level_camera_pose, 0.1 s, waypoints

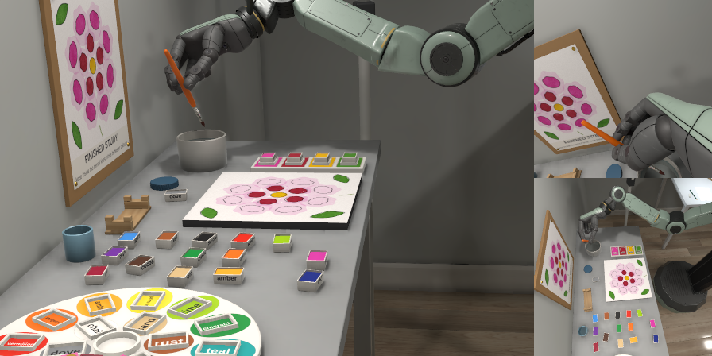R -163 252 1459, -32 61 -72, -89 6 45, 6, tips 20 42 149, 31 66 150, 8 69 150, -14 52 68. Camera 425, -2 29 96, 100 5 0
R459563615468561428411506545006t500500500i500500500m500500500r500500500

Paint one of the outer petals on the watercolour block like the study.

R459563615468561428411506545000t504518494i497488495m500495498r500499500
